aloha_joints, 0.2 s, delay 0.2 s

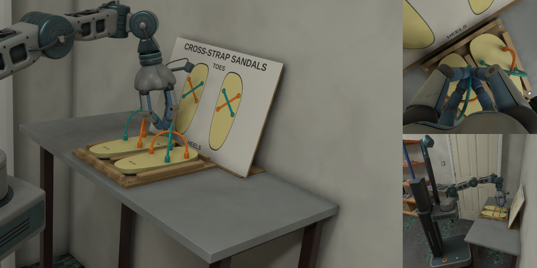R joints -57 76 65 28 54 75 124, 625 -142 93, 4 -24 -97, -96 27 -11, 4, tips 0 -12 158, 12 0 158, 0 11 156, -12 0 156. Torso joints 530. Base. Camera -614 -606 490, 92 26 -30, 30 -95 10
[-1.001, 1.323, 1.130, 0.480, 0.943, 1.301, 2.163, 0.03, 0.000, -0.012, 0.158, 0.012, 0.000, 0.158, 0.000, 0.011, 0.156, -0.012, 0.000, 0.156, 0.530, 0.000, 0.000, 0.000]

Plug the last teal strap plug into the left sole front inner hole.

[-0.791, 1.231, 1.165, 0.392, 0.772, 1.647, 2.113, 0.00, 0.000, -0.005, 0.154, 0.000, 0.000, 0.152, 0.000, 0.005, 0.153, -0.005, 0.000, 0.153, 0.530, 0.000, 0.000, 0.000]
